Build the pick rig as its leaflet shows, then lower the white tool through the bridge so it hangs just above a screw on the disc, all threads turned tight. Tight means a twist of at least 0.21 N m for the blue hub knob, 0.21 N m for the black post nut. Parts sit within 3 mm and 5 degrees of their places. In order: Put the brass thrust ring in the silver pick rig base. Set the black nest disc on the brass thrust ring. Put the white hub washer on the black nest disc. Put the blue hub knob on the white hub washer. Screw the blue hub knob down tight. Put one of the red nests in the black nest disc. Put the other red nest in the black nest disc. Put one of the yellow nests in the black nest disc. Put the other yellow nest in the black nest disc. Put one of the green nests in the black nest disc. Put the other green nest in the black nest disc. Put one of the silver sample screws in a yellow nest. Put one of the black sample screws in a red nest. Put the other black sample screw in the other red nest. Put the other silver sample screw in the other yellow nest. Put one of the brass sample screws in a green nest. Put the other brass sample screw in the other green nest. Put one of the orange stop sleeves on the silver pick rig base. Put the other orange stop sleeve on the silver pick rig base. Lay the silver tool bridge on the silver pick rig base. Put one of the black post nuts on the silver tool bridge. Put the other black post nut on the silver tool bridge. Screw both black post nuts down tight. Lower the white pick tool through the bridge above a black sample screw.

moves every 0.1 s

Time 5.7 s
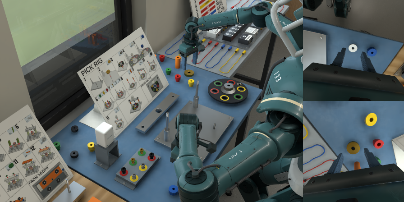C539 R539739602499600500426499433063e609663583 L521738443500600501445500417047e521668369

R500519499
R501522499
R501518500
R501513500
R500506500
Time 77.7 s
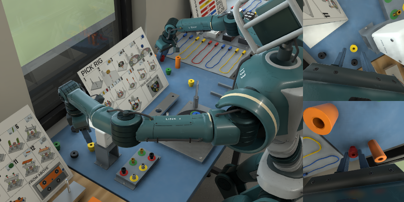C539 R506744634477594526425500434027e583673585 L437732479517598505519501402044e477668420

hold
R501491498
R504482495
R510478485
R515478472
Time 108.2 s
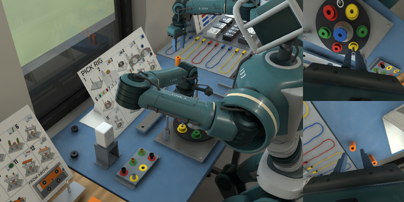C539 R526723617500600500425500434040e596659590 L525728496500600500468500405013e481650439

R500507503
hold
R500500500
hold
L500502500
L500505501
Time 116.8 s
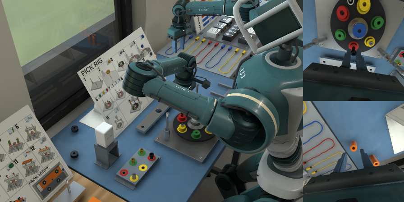C539 R527725617500600500425500434040e596660590 L526728511501600500444501417016e486649452

L499512500
L500515500
L500515500
L500513500
L500508499
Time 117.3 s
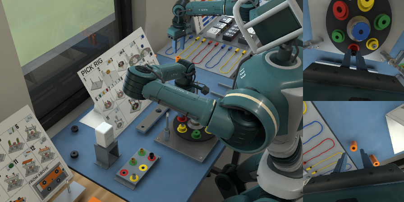C539 R527725618500600500425500434040e596660590 L526735512501600500445501417016e485654453

hold
hold
L500501500500500500514
hold
hold
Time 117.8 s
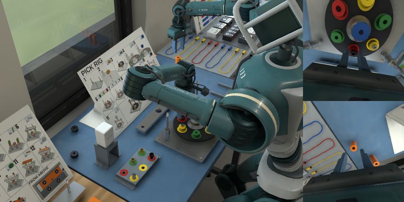C539 R527725618500600500425500434040e596660590 L526736511501600500445501417030e485654453

hold
L501498500e502495502
L500490499
L500481497500500500503
L501476487
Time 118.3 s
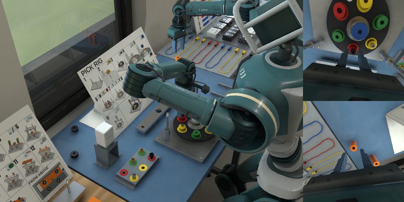C539 R527725618500600500425500434040e596660590 L526732511501600500445501417032e486651452

L502476474
L501484461
L498494452
L491501448
L485504450e494500447
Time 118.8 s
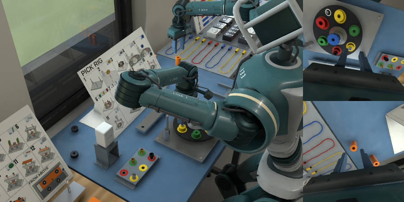C539 R527725617500600500425500434040e596660590 L524726490500600501445501417033e481646432

L477506452e498502442
L470506457
L463506463
L458506468
L457507474
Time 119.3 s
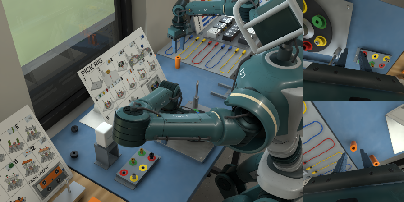C539 R527725617500600500425500434040e596660590 L509728470500600501445501417033e482651400

L462509482
L473513489
L485515494e501503497
L494510498e499500502
hold
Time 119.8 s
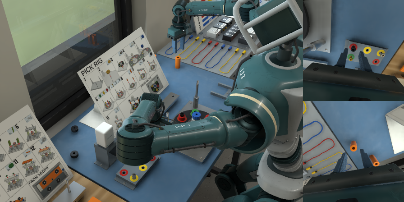C539 R527725617500600500425500434040e596660590 L494734463500600500445501417033e484654392

hold
L500501500
L500502500
L500508500
L500514500e498510502
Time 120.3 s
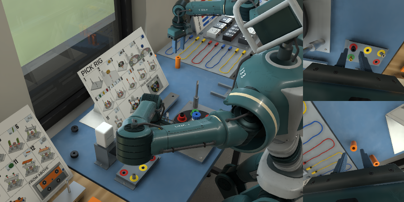C539 R527725617500600500425500434040e596659590 L494736463500600500445500417033e484655393

L500516500e498514502
L500514500e498511501
L500508500e499507501
hold
hold
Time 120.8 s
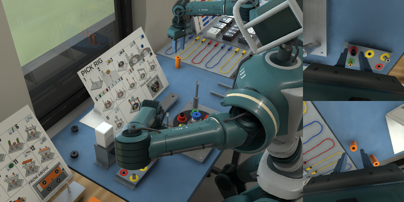C539 R527725617500600500425500434040e596660590 L494742463500600500445500417033e483660393

L500500500500500501474
hold
hold
hold
hold
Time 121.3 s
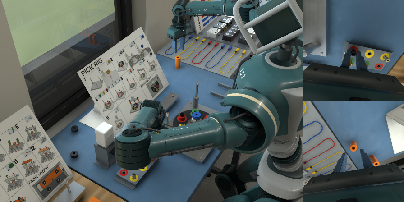C539 R527725618500600500425500434040e596660590 L494742463499600500445500417016e483659393

hold
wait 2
L500491500
L501481501
L506474504500499500500
L514473508500497500500
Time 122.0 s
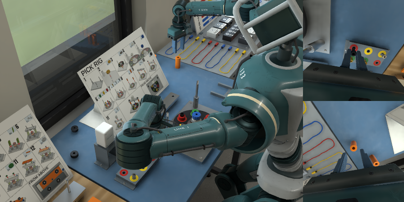C539 R527725617500600500425500434040e596660590 L495735464499600501445500416016e484657393

L526478514500494500500
L536485520500492500500e492486533
L542489524500491500500e490485542
L543490525500490500500e492487548
L543491526500490499500e495488552
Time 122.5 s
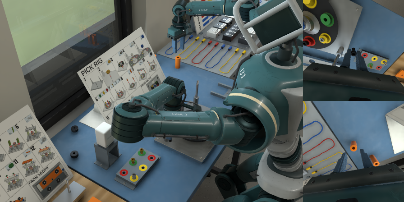C539 R527725618500600500425500434040e596660590 L512727473498600500456499410016e480650410

L542491527500490499500
L541491528500490499500
L541490529501490500500
L539490530501490500500e513489554
L538491532500490499500e517490553
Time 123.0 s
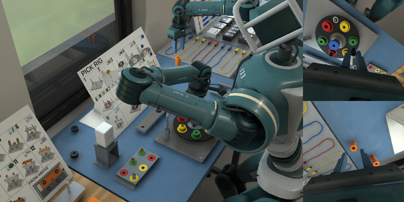C539 R527725617500600500425500434040e596660590 L537721488499600500475499403016e483644440

L534496533500490499500e519495549
L530501533501491500500e519501545
L524509533501492500500e519506541
L518516532501493500500e517510535
L510519524500495500500e511512524
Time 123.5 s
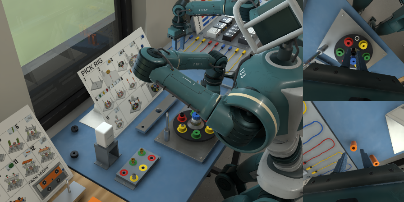C539 R527725617500600500425500434040e596660590 L552724506499600499491499400016e494645464

L503517513e506510513
L500510505501499499500
hold
hold
hold
